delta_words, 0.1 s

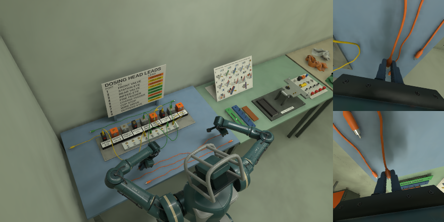R 506 1391 945, 38 91 18, -42 0 91, 13. L -73 1390 656, -37 91 -19, 46 0 -89, 13. Base. Camera 1451, 5 77 63, 100 -7 0

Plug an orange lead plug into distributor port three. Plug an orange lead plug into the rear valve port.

R left 6 up 13 near 2 tipaway 0 close 2 L right 6 up 12 away 3 tipaway 0 close 3 B500500500
